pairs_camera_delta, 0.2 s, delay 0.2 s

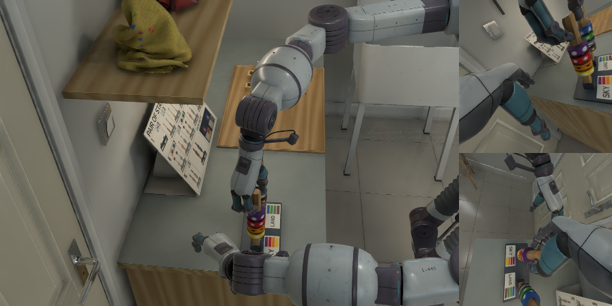R 71 117 1332, 24 50 83, -55 78 -31, 37, tips 21 29 153, 34 86 155, 9 87 155. L -28 293 1288, -11 58 80, 58 69 -42, 119, tips 22 14 152, 30 -130 154, 6 -130 154. Base. Camera 1225, -4 -74 -67

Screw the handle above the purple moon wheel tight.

R: position x=+2 y=+1 z=-1 rotation rx=-2.3 ry=-33.3 rz=-31.1 grip=-1 thumb thumb_x=+0 thumb_y=-1 thumb_z=+0 index index_x=+0 index_y=+0 index_z=+0 middle middle_x=+0 middle_y=+0 middle_z=+0 | L: position x=+0 y=+0 z=-1 middle middle_x=+0 middle_y=+0 middle_z=+0 | base forward=+0 left=+0 turn_left=+0.0
